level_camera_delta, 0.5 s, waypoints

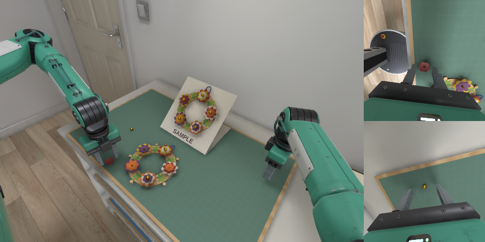R 305 525 371, 0 100 0, -69 0 -72, 64. L -258 536 421, -1 100 0, 77 0 63, 43. Base. Camera 574, 1 65 76, 100 -1 0

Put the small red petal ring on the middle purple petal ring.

R500500500 L500511500500500500500 B500500500
